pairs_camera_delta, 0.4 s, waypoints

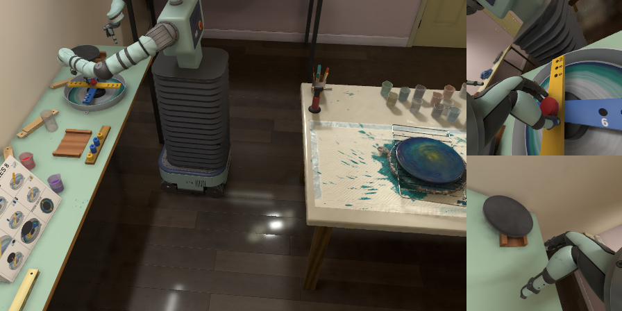R -707 -682 2398, 0 71 70, -60 -56 57, 81, tips 13 -10 103, 18 89 104, 3 90 105. L -762 -404 2238, 0 71 70, -82 40 -41, 42, tips 13 -12 105, 18 -67 105, 3 -67 105. Base. Camera 1376, 0 -71 -71

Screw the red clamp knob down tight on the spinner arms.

R: position x=+0 y=+0 z=-1 rotation rx=+0.1 ry=+0.0 rz=+0.0 | L: position x=+0 y=+1 z=-1 rotation rx=+0.3 ry=-32.3 rz=-31.9 grip=+1 thumb thumb_x=+0 thumb_y=+1 thumb_z=+0 index index_x=+0 index_y=+0 index_z=+0 middle middle_x=+0 middle_y=+0 middle_z=+0 | base forward=+0 left=+0 turn_left=+0.0
